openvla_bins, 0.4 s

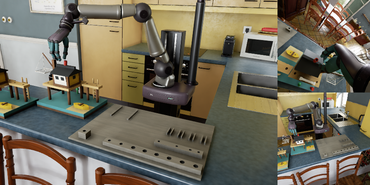R -372 -169 1071, -4 93 36, -45 31 -84, 23, tips 15 28 124, 24 65 126, 6 66 125, -10 40 66, -22 39 59. Base. Camera 496, 3 -93 -36

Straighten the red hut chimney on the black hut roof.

133 132 117 128 126 127 60 128 128 128 128 128 128 128 128 128 128 128 128 128 128 128 128 128 128
